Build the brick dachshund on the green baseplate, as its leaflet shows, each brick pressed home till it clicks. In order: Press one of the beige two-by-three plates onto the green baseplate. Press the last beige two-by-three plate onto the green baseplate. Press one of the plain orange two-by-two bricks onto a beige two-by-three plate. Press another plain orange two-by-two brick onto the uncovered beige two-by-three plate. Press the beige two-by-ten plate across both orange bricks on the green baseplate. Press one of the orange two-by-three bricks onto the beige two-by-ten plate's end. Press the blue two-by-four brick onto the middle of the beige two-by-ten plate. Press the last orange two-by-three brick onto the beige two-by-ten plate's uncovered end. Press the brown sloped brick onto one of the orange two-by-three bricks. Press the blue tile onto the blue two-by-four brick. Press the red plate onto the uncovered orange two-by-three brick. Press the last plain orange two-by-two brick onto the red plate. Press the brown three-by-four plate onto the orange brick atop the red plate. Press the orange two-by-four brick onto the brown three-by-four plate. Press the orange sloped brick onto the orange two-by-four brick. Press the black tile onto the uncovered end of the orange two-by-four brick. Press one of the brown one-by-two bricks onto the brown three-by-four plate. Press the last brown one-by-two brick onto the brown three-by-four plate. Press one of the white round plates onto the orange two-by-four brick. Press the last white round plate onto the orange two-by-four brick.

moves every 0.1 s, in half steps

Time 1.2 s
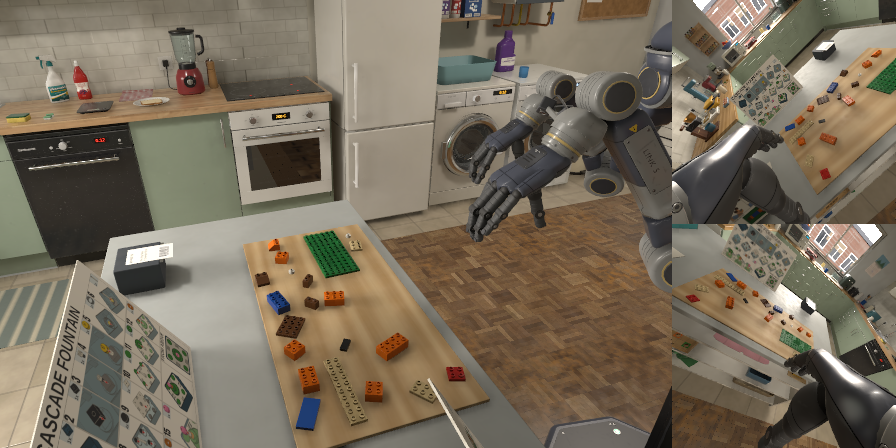C528 R599612513500600500401500486096t515488623i521606624m504606625r487607622l472604602e674618528 L569592417500600500599500514096t515512623i521394624m504394625r487393622l472396602e636604407

R502498499 L502498499
hold
L499494496501500502500
L494484492502500507500e492496485
L487474488501500511500e485492473
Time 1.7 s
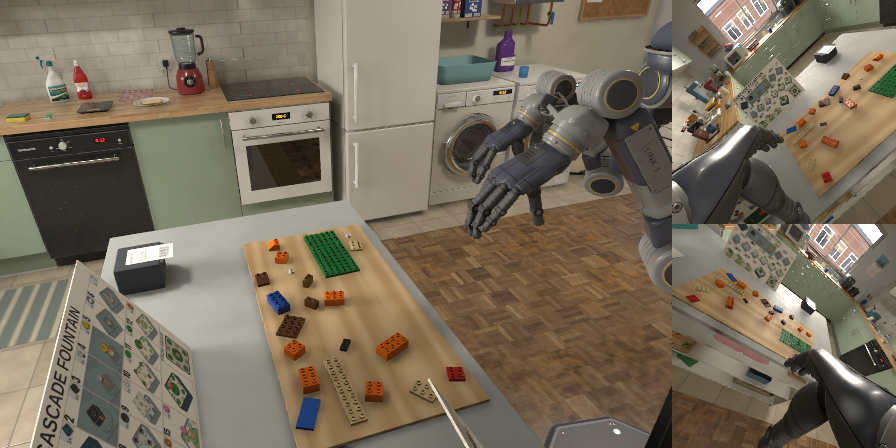C528 R599611514500600500401500486096t515488623i521606624m504606625r487607622l472604602e674618528 L568590416498600501599502514096t515512623i521394624m504394625r487393622l472396602e636603406

L482466483503502513500e479490463
L481460480504502516500e477488454
L480456476503502518500e476484446
L480454474501504519500e476482435
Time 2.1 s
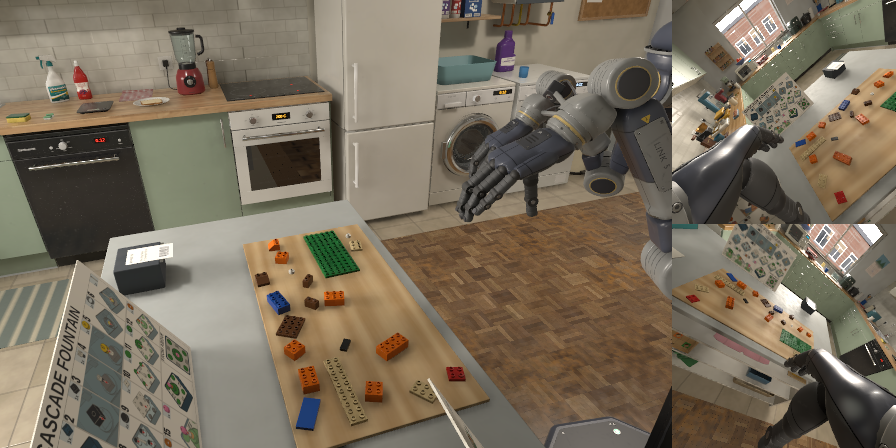C528 R599612513500600500401500486096t515488623i521606624m504606625r487607622l472604602e674618528 L562581412485599502598515513096t515512623i521394624m504394625r487393622l472396602e631601396

L483454470499504518500e479480426
L486460467500504516500e484476417
L489468464498506514500e490474408
L494480461497506510500e498474402
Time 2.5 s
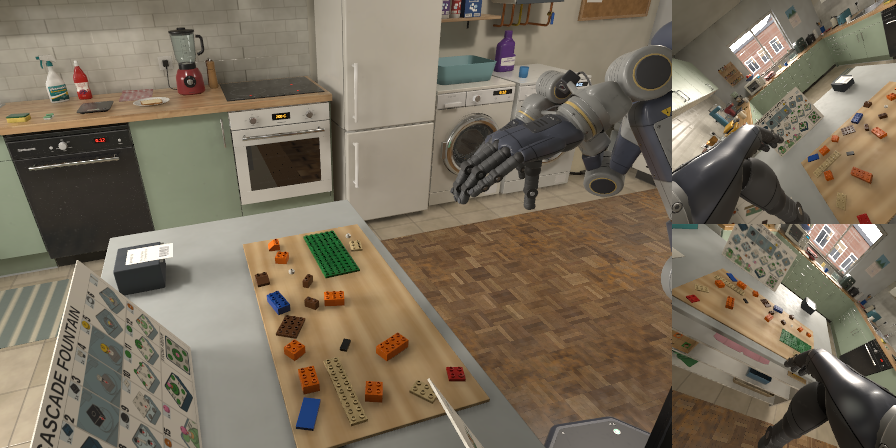C528 R599611513500600500401500486096t515488623i521606624m504606625r487607622l472604602e674618528 L558574406475597502596525509096t515512623i521394624m504394625r487393622l472396602e627596378

L501494459496504505500e507472400
L506508454496504499500e517470401
L511520451497502495500e527470402
L518532449498500491500e534470406
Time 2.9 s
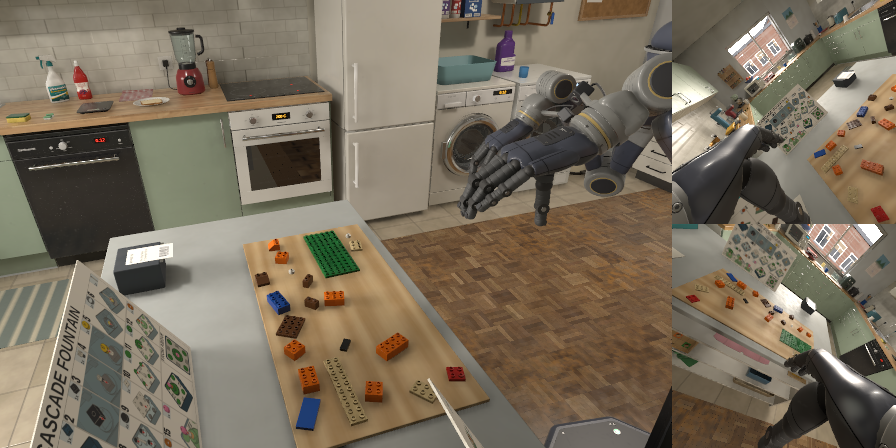C528 R599611513500600500401500486096t515488623i521606624m504606625r487607622l472604602e674618528 L559576395475597499597525506096t515512623i521394624m504394625r487393622l472396602e630589356

L523542446497500487500e541470412
L528548445498498483500e545472419
L531552446501494482500e546472430
L533552449503492482500e546476440
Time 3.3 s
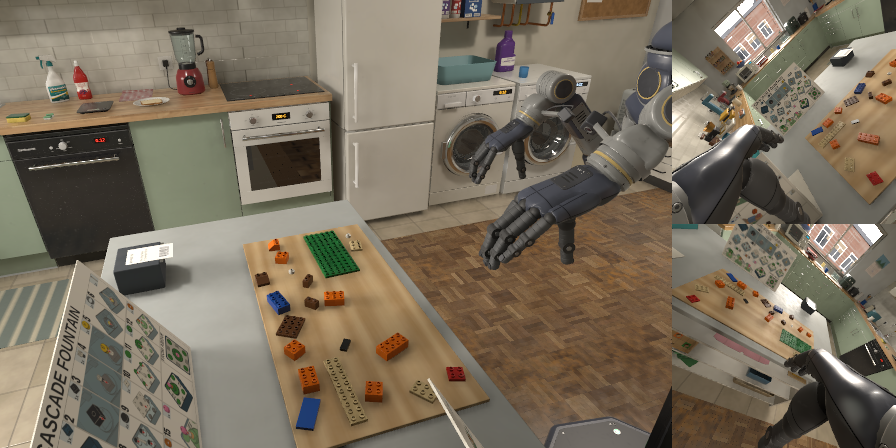C528 R599611513500600500401500486096t515488623i521606624m504606625r487607622l472604602e674618528 L565587383488599498599512509096t515512623i521394624m504394625r487393622l472396602e640583338

L533546455502494484500e542478452
L532540461502494484500e537482463
L527532468502494486500e531484471
L520524479503496490500e522488479
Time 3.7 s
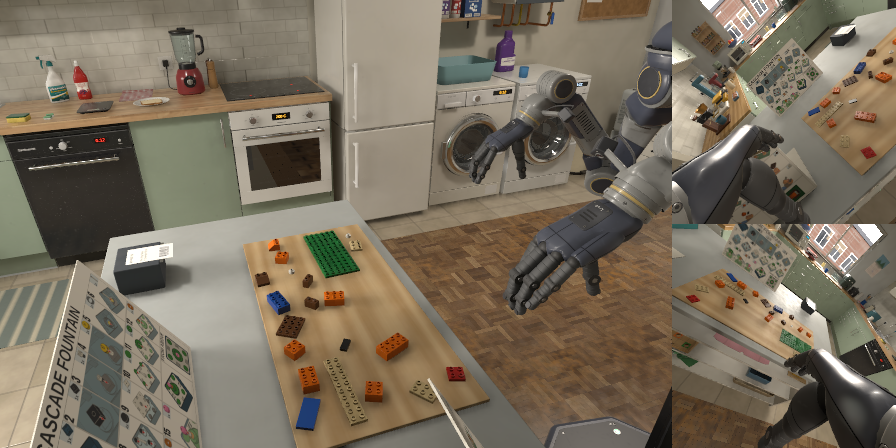C528 R599611513500600500401500486096t515488623i521606624m504606625r487607622l472604602e674618528 L572596375499600499599501513096t515512623i521394624m504394625r487393622l472396602e649579329

L513512489502498494500e511494489
L507504496e503498497
hold
L502498501
hold
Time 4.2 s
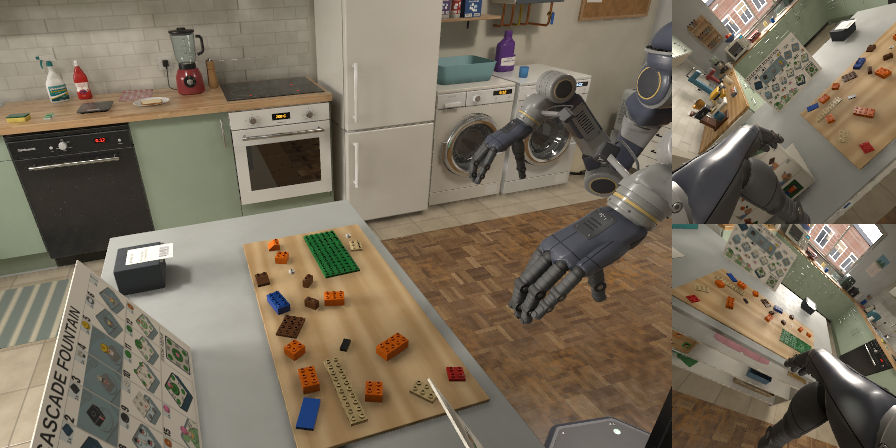C528 R599611513500600500401500486096t515488623i521606624m504606625r487607622l472604602e674618528 L573597374501600500599499514096t515512623i521394624m504394625r487393622l472396602e651578328

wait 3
L504498501
hold
hold
L502498499
hold
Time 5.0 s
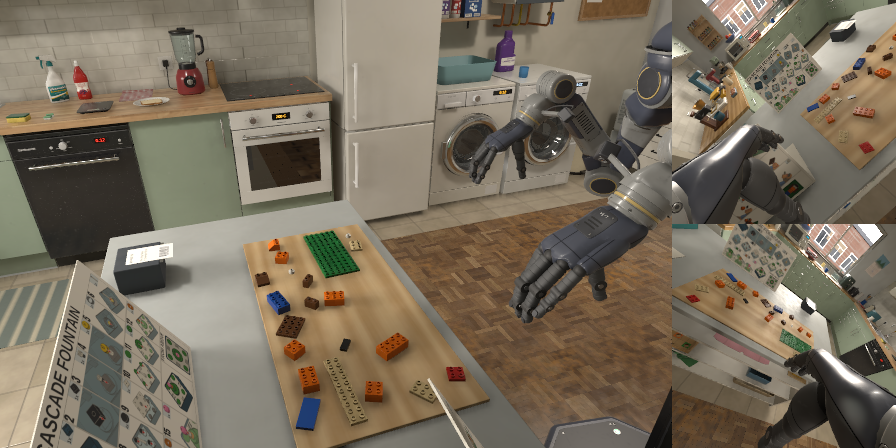C528 R599611513500600500401500486096t515488623i521606624m504606625r487607622l472604602e674618528 L573597374501600500599499514096t515512623i521394624m504394625r487393622l472396602e651578328

R502498492500498500500
R500494477500494500500
R497490460500488500500
R495486443500482500500
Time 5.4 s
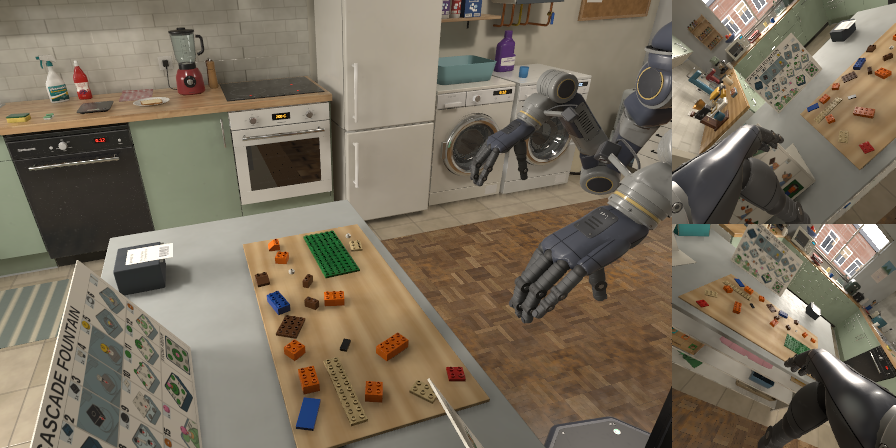C528 R598610507500600500402500480096t515488623i521606624m504606625r487607622l472604602e671617530 L573597374501600500599499514096t515512623i521394624m504394625r487393622l472396602e651578328

R495486436500480500500
R494486440499482502500
R496488453499486502500
R498492468500490500500
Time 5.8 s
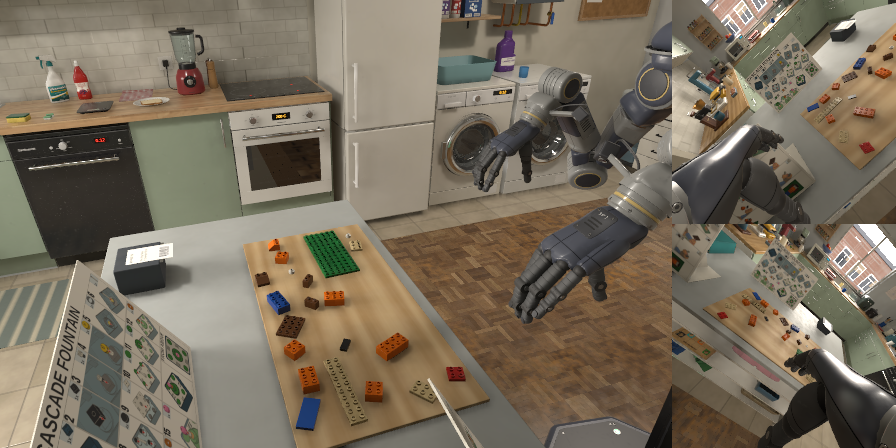C528 R597607495500600500405500468096t515488623i521606624m504606625r487607622l472604602e663615533 L573597374501600500599499514096t515512623i521394624m504394625r487393622l472396602e651578328

R500494484500494500500
R502496494
hold
R502500501
hold
B501499500
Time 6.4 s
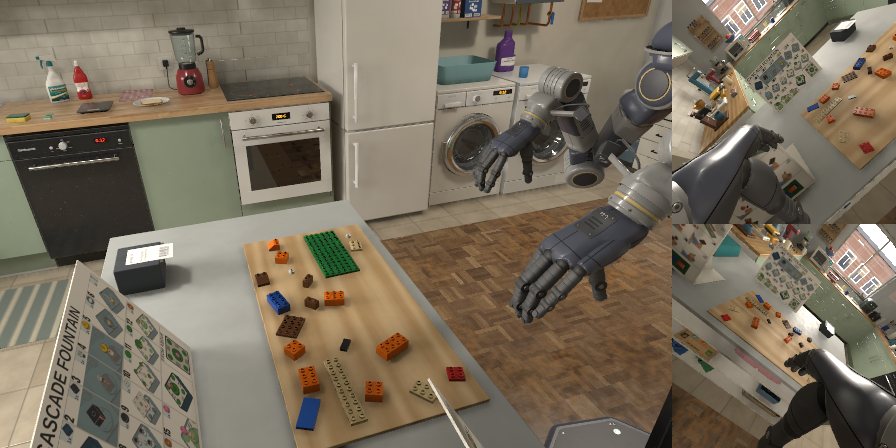C528 R597607494500600500406500466096t515488623i521606624m504606625r487607622l472604602e661614533 L573597374501600500599499514096t515512623i521394624m504394625r487393622l472396602e651578328

B503494501
B507487503
B512480504
B516473505
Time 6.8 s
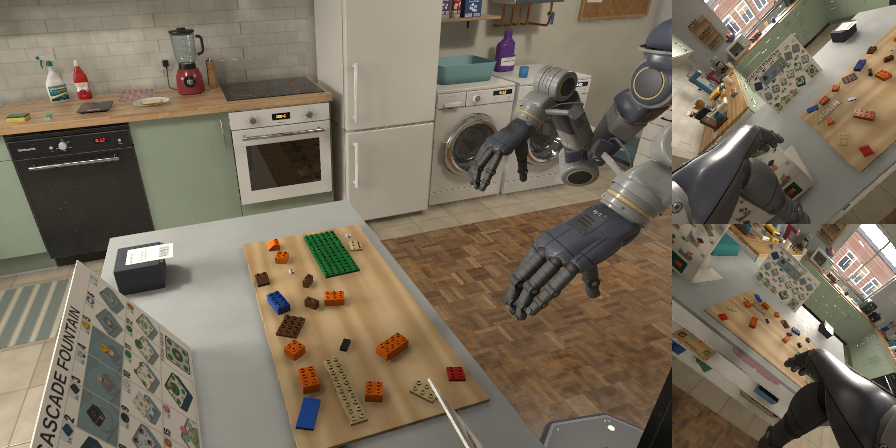C528 R593607496500600501406500465096t515488623i521606624m504606625r487607622l472604602e657614537 L571597377500600500599500514096t515512623i521394624m504394625r487393622l472396602e648578332

B520467506
B523461508
B526456509
B528452510
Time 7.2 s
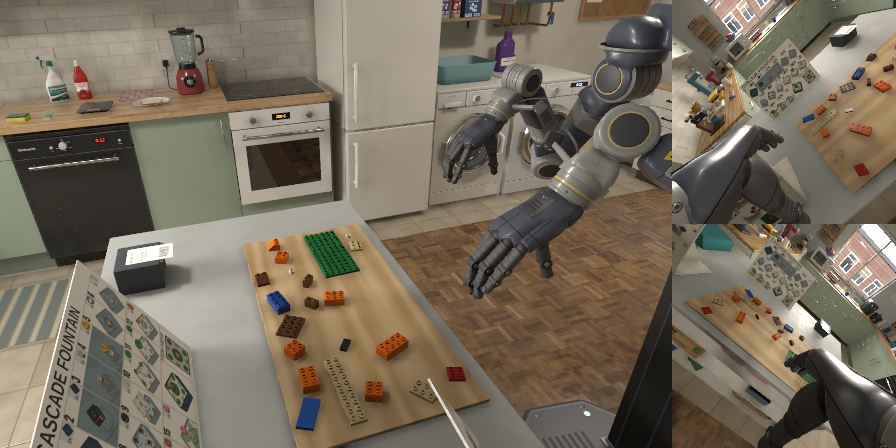C528 R581607508500600500407500463096t515488623i521606624m504606625r487607622l472604602e642614551 L561597388501600500599499516096t515512623i521394624m504394625r487393622l472396602e638578346

B531448511
B533445511
B534442512
B535440512
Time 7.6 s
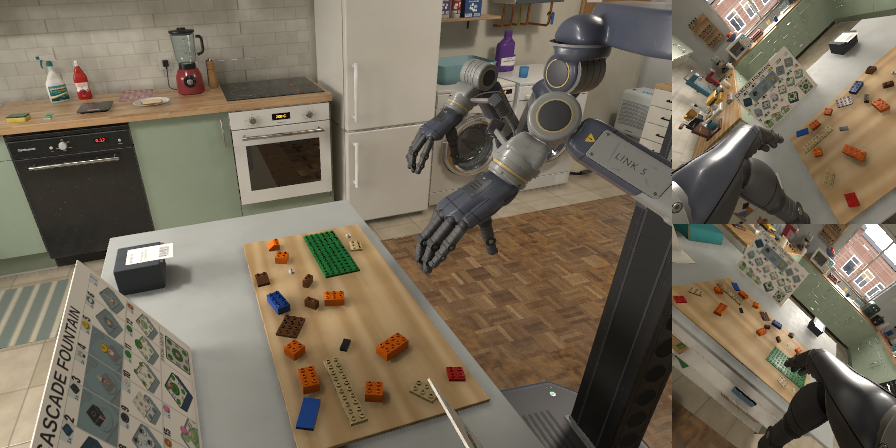C528 R559607527500600500408500460096t515488623i521606624m504606625r487607622l472604602e621614571 L544597407501600500598499520096t515512623i521394624m504394625r487393622l472396602e624578365

B536439512
B536440512
B535441512
B534443512
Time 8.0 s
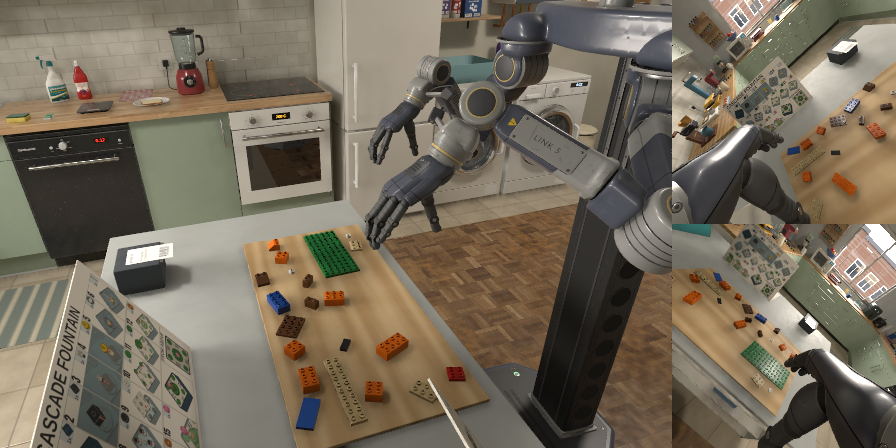C528 R537607546500600500410500457096t515488623i521606624m504606625r487607622l472604602e597614592 L525597425501600500597499524096t515512623i521394624m504394625r487393622l472396602e607578387

B533445511
B531448510
B528452509
B525457509
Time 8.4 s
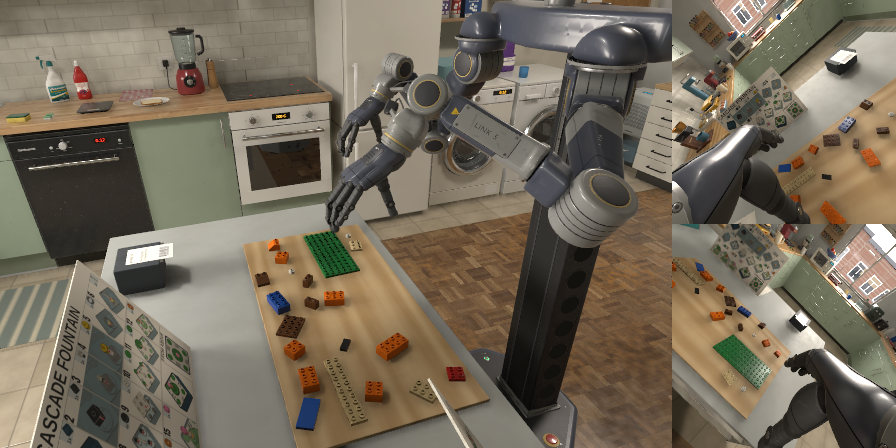C528 R516607562500600500411500454096t515488623i521606624m504606625r487607622l472604602e575614609 L509597441501600500596499527096t515512623i521394624m504394625r487393622l472396602e592578404

B522462508
B519468507
B515475505
B511481504
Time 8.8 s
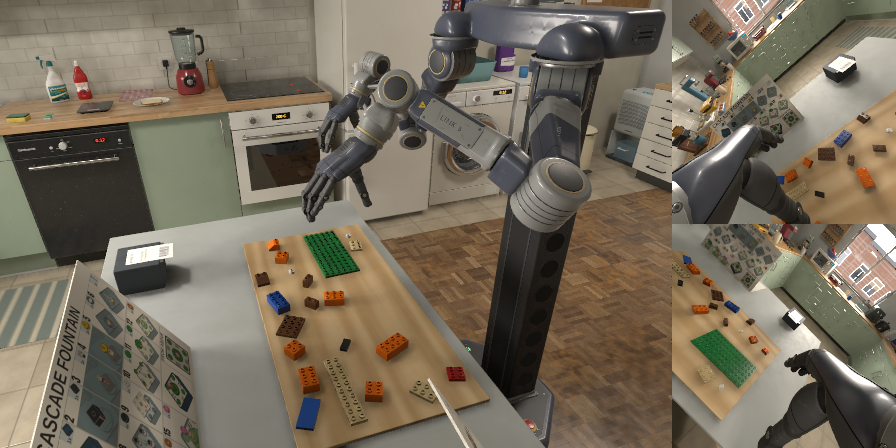C528 R503607571500600500412500452096t515488623i521606624m504606625r487607622l472604602e561614620 L499597450501600500596499529096t515512623i521394624m504394625r487393622l472396602e583578415

B507488502
hold
hold
hold
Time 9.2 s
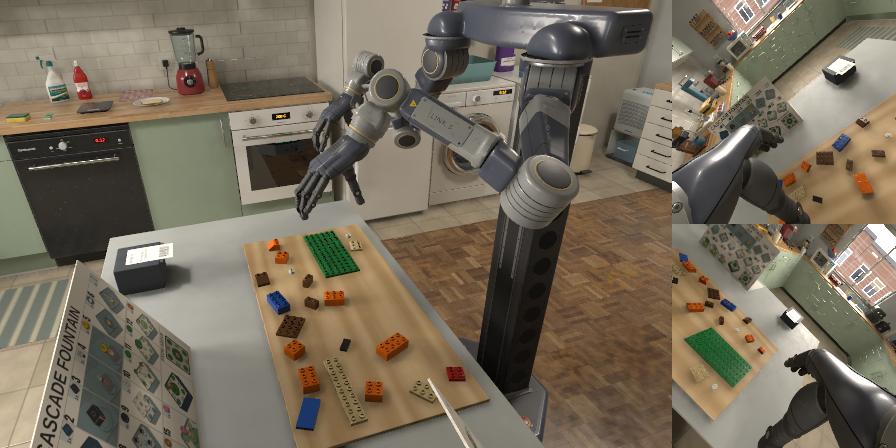C528 R501607573500600500413500451096t515488623i521606624m504606625r487607622l472604602e559614622 L496597452501600500596499529096t515512623i521394624m504394625r487393622l472396602e581578417

hold
hold
hold
hold
